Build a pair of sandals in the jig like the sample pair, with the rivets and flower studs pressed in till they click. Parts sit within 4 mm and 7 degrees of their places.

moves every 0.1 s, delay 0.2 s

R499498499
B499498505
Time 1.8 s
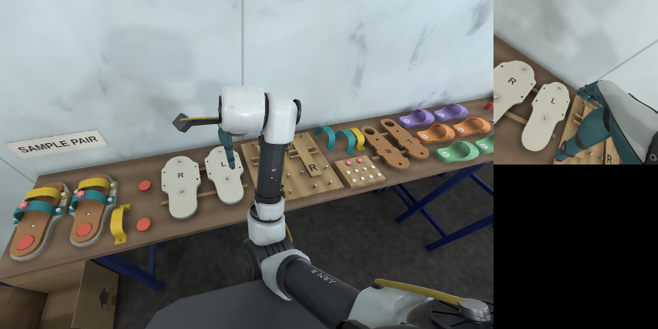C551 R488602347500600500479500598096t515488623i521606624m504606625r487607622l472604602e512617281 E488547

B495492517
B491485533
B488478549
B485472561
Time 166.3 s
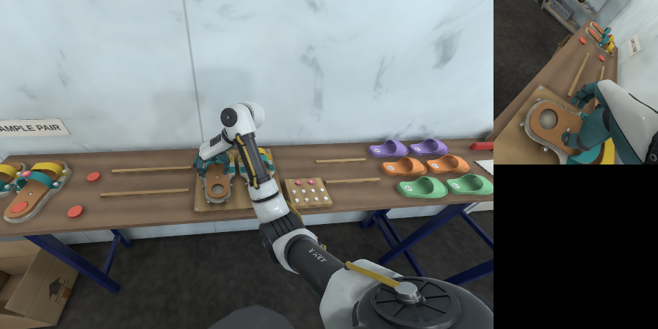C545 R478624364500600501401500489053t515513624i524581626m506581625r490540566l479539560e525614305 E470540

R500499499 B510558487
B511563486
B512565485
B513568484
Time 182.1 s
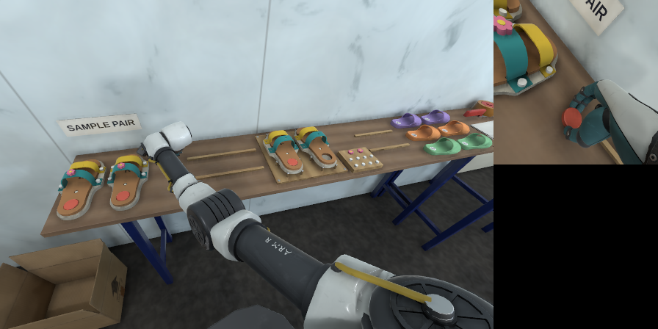C545 R435644392500600500443500582031t515524624i524570625m506571625r490540564l479540558e489593304 E470540

Rl501501498
Ri499494499r500500497l501501498
Rr500500497l500500498
hold
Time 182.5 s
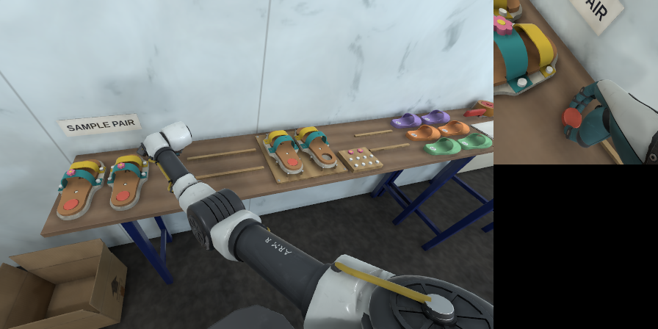C545 R435644392500600500443500582030t515524624i523569625m506569625r490540561l479541555e489593304 E470540

R500492498r500501497l500500498
R501483498
R510477498500499500500
R524476498500498500500r500501499l500501499
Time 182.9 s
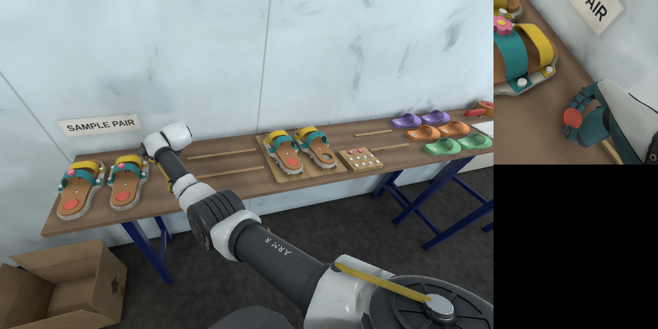C545 R435642392500600500443500582030t515524624i523569625m506569625r490541558l479541553e489593303 E470540

R536476497500497500500
R543474496499497500500
R540476496499497500500r499501499
R530481497
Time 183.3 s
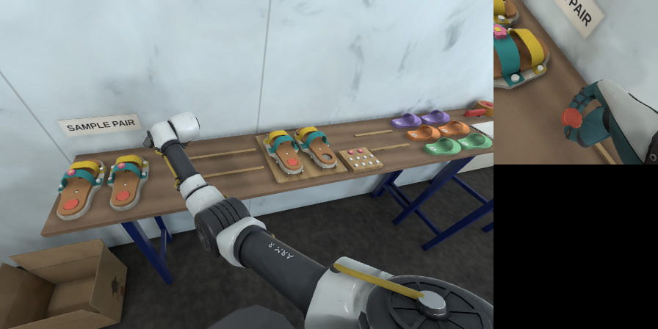C545 R448632392499600500441499580030t515524624i523569625m506569625r490542557l478542551e496601302 E470540

R517489498500499500500
R507494499
hold
hold
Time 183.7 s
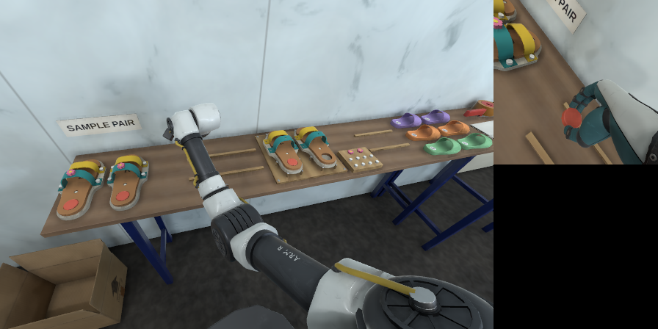C545 R457627391499600500439499579030t515524624i523569625m506569625r490542556l478542551e500605303 E470540

B500499500
B500493497
B500482492
B500470486
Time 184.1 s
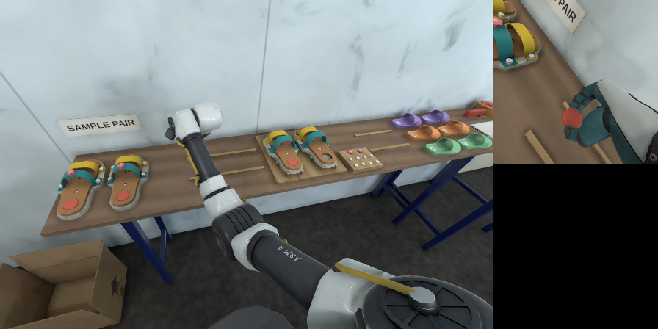C545 R457627391499600500439500579030t515524624i523569625m506569625r490542556l478542551e501604303 E470540

B499459481
B499451477
B499448475
B499448475
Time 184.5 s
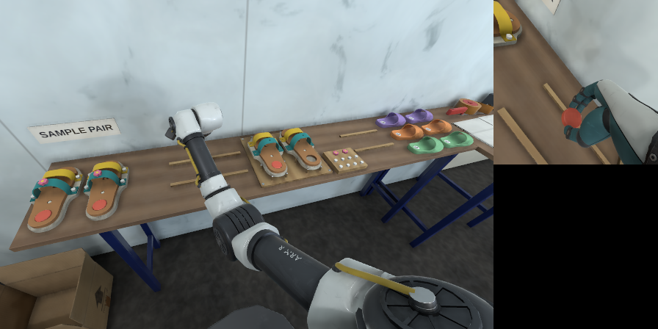C545 R457627391499600500439500579030t515524624i523569625m506569625r490542556l478542551e501605303 E470540

B499451477
R498497497 B500458480
B500466484
B500479490
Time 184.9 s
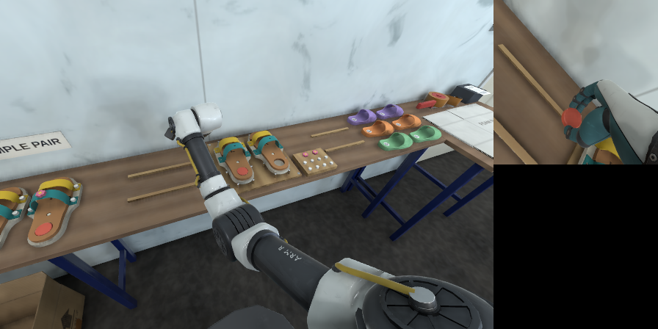C545 R456627391499600500439499579030t515524624i523569625m506569625r490542556l478542551e499604302 E470540

B499491496
hold
hold
hold
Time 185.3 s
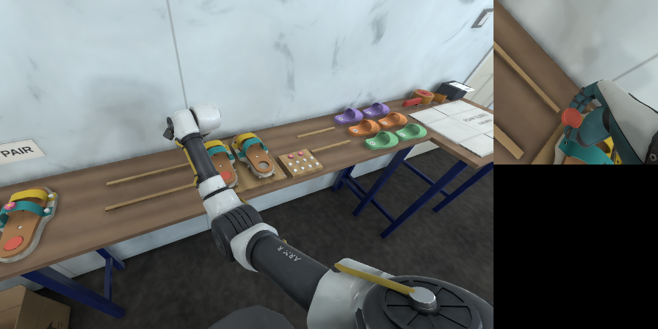C545 R456627390499600500439499579030t515524624i523569625m506569625r490542556l478542551e499604303 E470540

hold
hold
hold
hold
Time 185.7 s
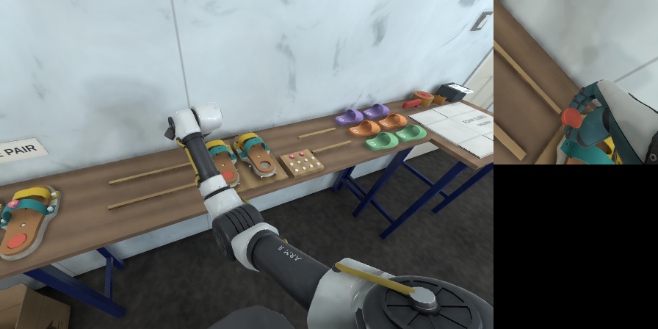C545 R457627391499600500439499579030t515524624i523569625m506569625r490542556l478542551e500604303 E470540

hold
hold
hold
R501488499
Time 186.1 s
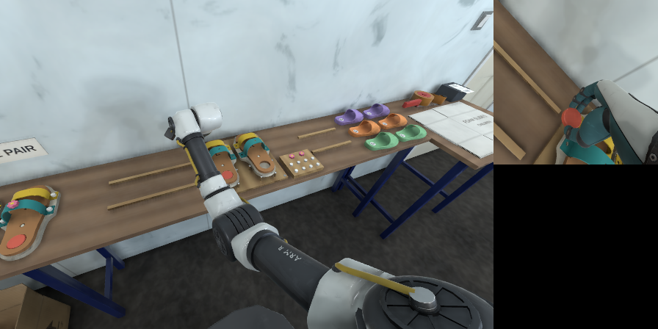C545 R457627391499600500439499579030t515524624i523569625m506569625r490542556l478542551e500604303 E470540

R504478499
R512471498500499500500
R523475497500498500500
R538484497500497500500
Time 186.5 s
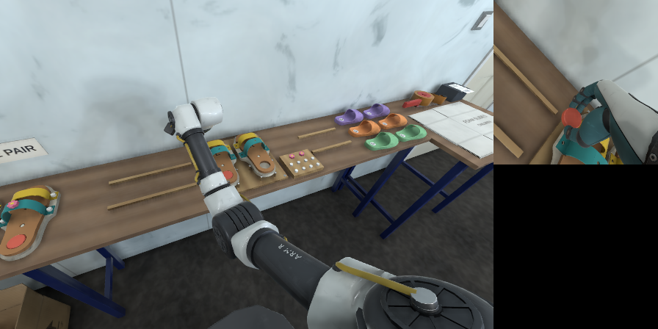C545 R460619391499600500438500579030t515524624i523569625m506569625r490542556l478542551e501603304 E470540

R547495496500496500500
R554501496500496499500
R555502496500496500500
R555502496500496500500
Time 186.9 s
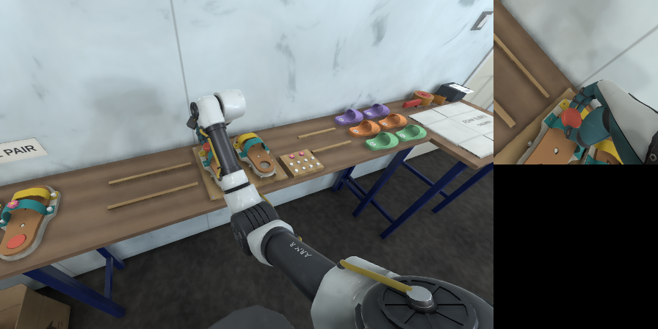C545 R480617390500600501434499575030t515524624i523569625m506569625r490542556l478542551e514609307 E470540

R554502495500496500500
R554502495500495500500
R554503496499495500500
R551504497499496500500
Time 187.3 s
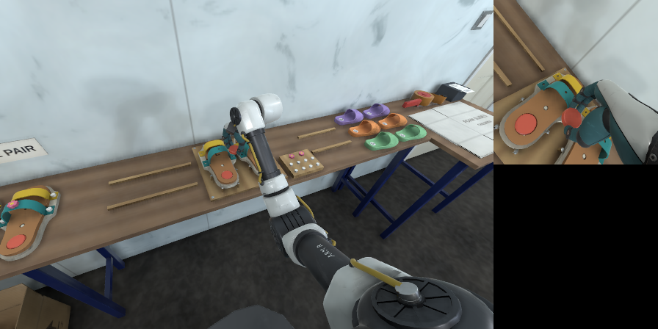C545 R503619388499600501430499571030t515524624i523569625m506569625r490542556l478542551e539613308 E470540

R547507496500496499500
R535513496
R523518497500499500500
R511521498
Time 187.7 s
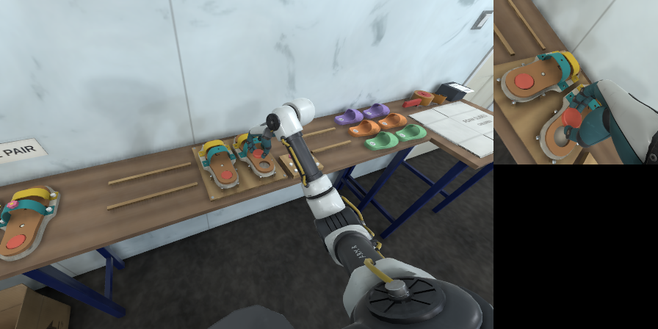C545 R519623387500600501426500568030t515524624i523569625m506569625r490542556l478542551e563610305 E470540

R504519499
R500510499
hold
R500499499
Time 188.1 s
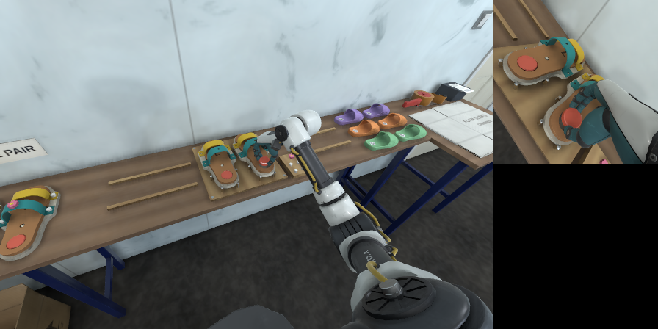C545 R522631387500600500426500568030t515524624i523569625m506569625r490542556l478542551e567611302 E470540

Rm499495499
hold
hold
R500499499501499500500
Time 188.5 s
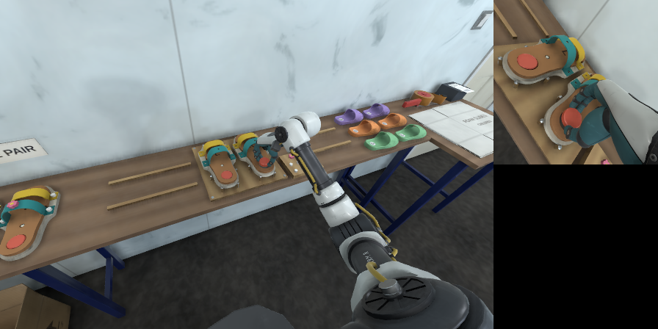C545 R522631387500600500426500568030t515524624i523569625m506569625r490542556l478542551e567611302 E470540

R501500499t500508499i500496499m500496499
R501501499t500507499m500497499
R500502499500500501500
R499502499t500506499i500497499
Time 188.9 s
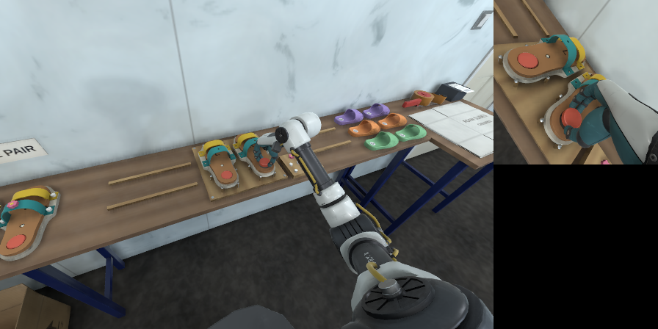C545 R522631387500600501426499567031t515523625i524569625m506569625r490542556l478542551e567611302 E470540

R500501498m500498499r500500501
R500500498l500500501
hold
Rt501505499r500500501l501499501
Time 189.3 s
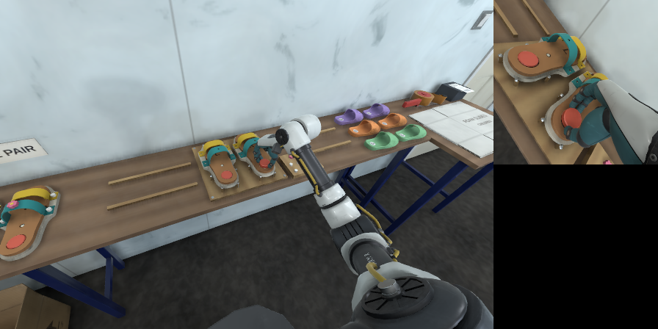C545 R522633387499600501426499567031t515523625i524569625m506570625r490542557l478542552e568611301 E470540

R499498499
Rr500500501
Rt500503500i500499500m500499500l500501500
Rt500501500i500501500m500501500r500500499
Rt500498500i500502500m500502500r500500499
Rt500496500i500504500m500504500
Rt500492500i500508500m500507500r500500502l500499501
